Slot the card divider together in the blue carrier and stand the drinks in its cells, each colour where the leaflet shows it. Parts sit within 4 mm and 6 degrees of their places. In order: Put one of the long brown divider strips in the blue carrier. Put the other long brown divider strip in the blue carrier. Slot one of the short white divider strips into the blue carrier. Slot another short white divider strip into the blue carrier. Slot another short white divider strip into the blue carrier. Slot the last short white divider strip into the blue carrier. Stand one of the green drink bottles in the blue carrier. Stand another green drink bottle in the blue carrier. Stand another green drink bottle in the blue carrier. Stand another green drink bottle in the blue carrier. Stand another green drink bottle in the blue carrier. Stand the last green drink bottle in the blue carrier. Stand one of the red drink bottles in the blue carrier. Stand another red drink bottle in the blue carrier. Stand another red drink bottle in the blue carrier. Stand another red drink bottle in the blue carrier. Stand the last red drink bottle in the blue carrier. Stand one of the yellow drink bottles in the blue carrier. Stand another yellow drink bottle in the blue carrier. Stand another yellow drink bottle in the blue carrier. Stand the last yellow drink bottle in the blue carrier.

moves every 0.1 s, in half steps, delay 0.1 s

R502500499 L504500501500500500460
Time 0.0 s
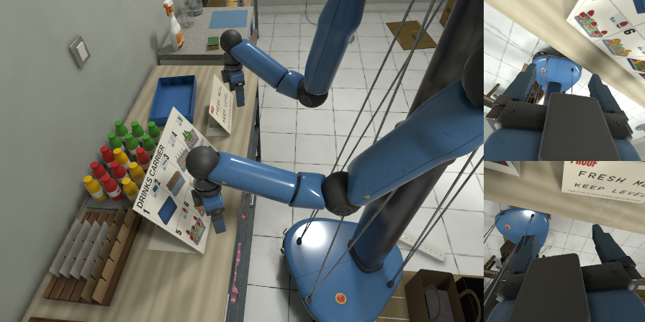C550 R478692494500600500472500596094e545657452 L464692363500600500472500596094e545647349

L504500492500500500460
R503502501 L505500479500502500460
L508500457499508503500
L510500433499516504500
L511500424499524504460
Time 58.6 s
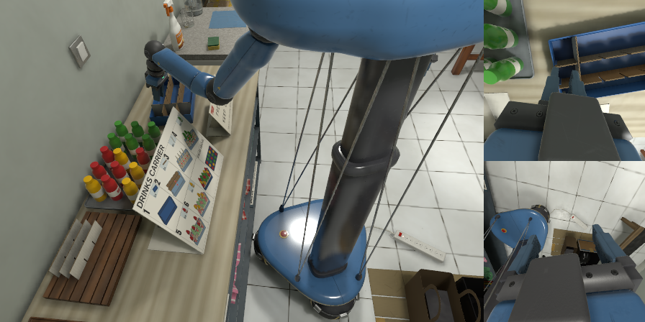C550 R665711535500600500597500525094e621676472 L392705519478597508536500593021e467661465

L485470464499538499500
L483470463499538499500
L483470463499538499500
L483472463499538499500
L482474462499538499500
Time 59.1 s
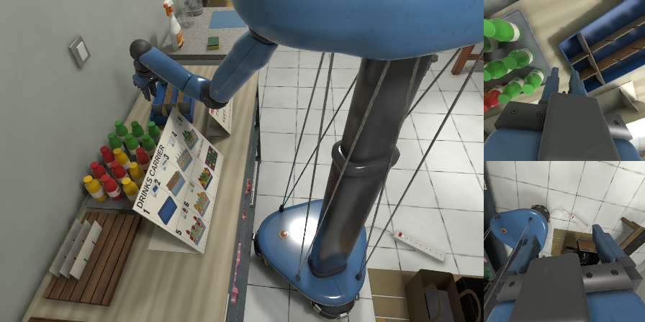C550 R665711535500600500597500525094e621676472 L388696509484598514567500574021e463661461

L481476460499538499500
L482478459499538499500
L482480459499538499500
L482482456497536500500
L479484453497536500500
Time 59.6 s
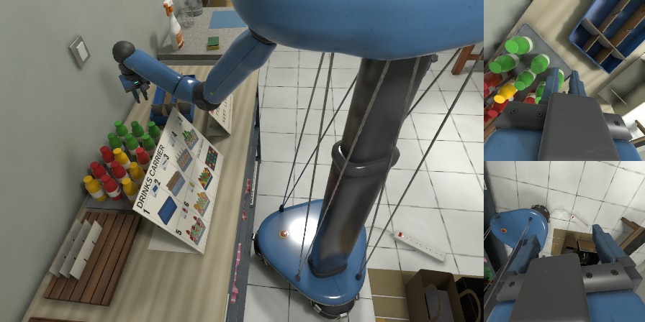C550 R665711535500600500597500525094e621676472 L383690497491598518589500545021e457659456

L474488445499534499500
L472494437499530499500
L477502447499518499500
L483506463499506501500
L493506482
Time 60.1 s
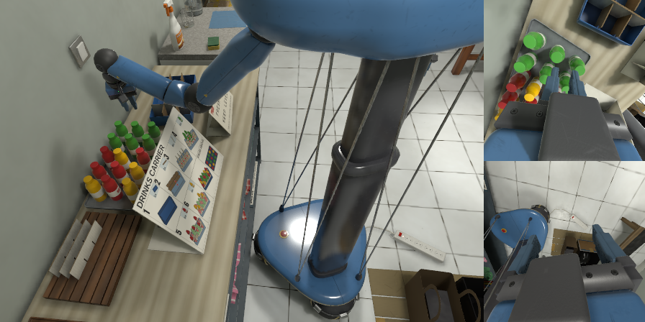C550 R665711535500600500597500525094e621676472 L376689483496598518598499522021e451656451

L499502496500500500500
hold
hold
hold
B496502501
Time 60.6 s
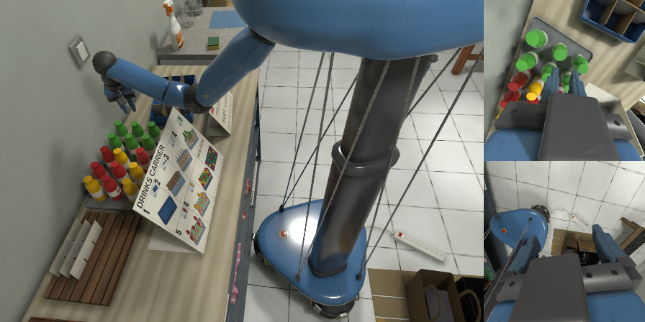C550 R665711535500600500597500525094e621676472 L376689482496598518598500522021e451656450

B489505502
B480508503
B472512504
B465515506
B459518507
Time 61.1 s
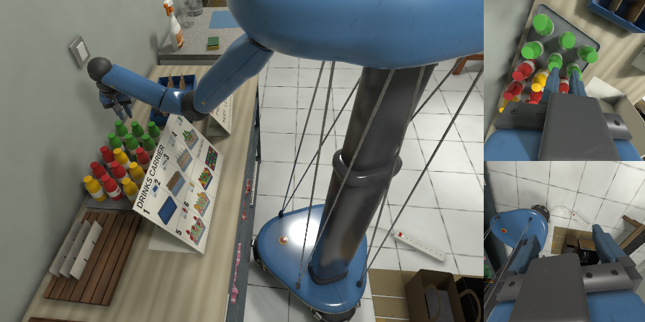C550 R662712526500600500597500526094e619676464 L374689470496598518597500523021e450656440

B454519508
B451521509
B448522509
B446523509
B446523509
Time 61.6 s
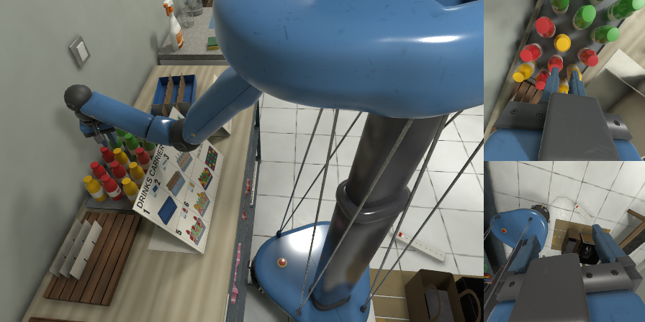C550 R654711500500600500596500529094e614676438 L368689435495598518597500526021e445656409

B447522510
B448522509
B451521509
B456519508
B462516507
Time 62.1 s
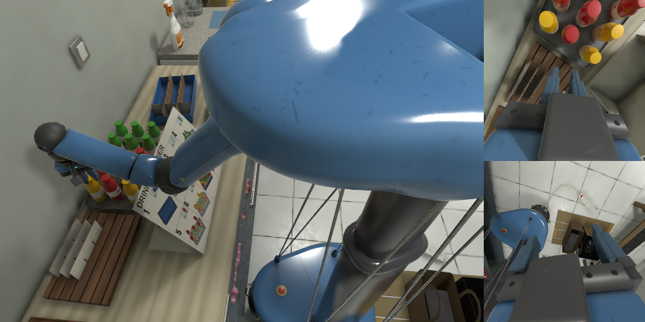C550 R647711472500600500595500532094e609676409 L363689396495598518596500530021e441656373

B468513505
B475511504
B483508503
B491504502
hold
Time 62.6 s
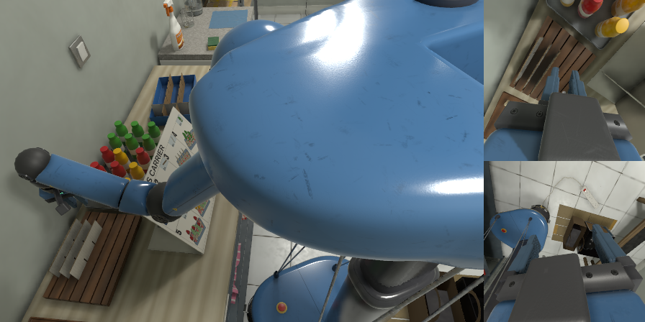C550 R644711458500600500594500534094e606676392 L361689377494598518595500531021e440656353

L501500504
hold
hold
hold
hold
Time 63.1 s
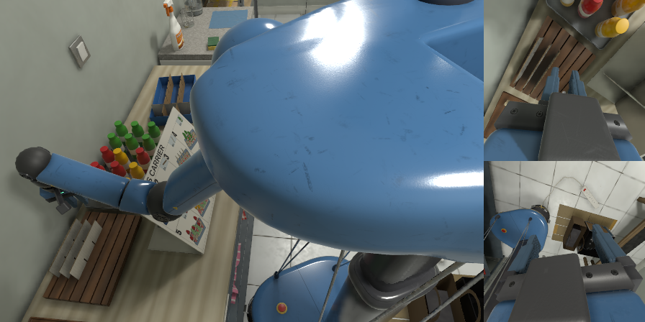C550 R644711459500600500594500534094e606676392 L362689378494598518595500531021e440656353

hold
hold
hold
L498502491
L492506478500504500500
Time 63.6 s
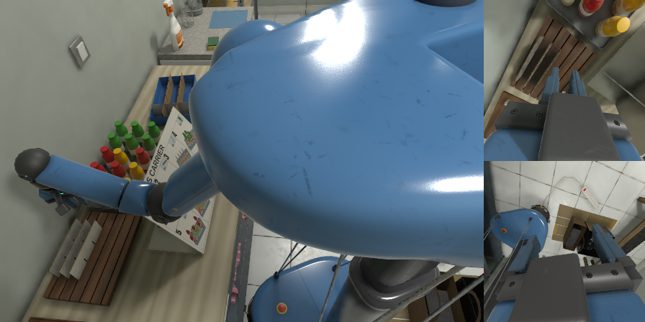C550 R644711458500600500594500534094e606676391 L361689377494598518595500531021e440656353

L487516464500514500500
L486530457500522500500
L487544459497528500500
L488550466497532500500
L489554470498532501500
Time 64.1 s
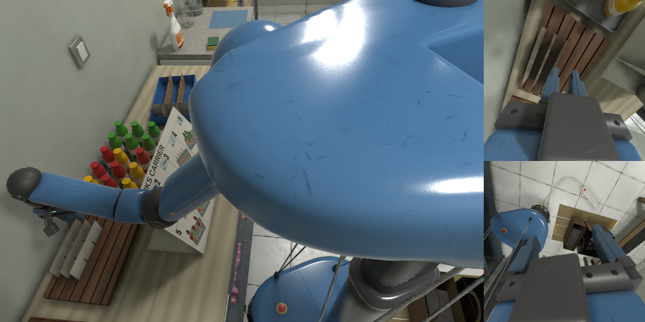C550 R644711458500600500594500534094e606676392 L358697367498598517599500513021e438655349

L492558473498532501500
L494560477498528501500
L495556481498522501500
L496542485498514501500
L497528490
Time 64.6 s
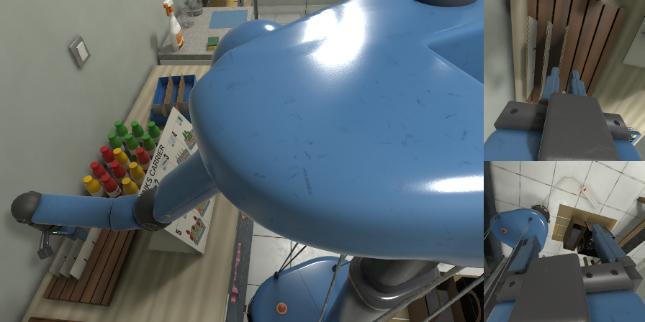C550 R644711458500600500594500534094e606676392 L356713361502599516599500487021e435652346

L499514496
hold
hold
L496516501
L488534502
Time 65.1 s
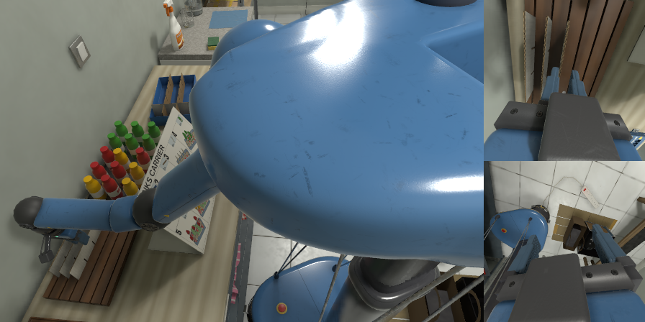C550 R644711458500600500594500534094e606676392 L356716360502599516599500486021e434652346

L490548500
L494552499500500500479
L499540498
L500522500
L500510500
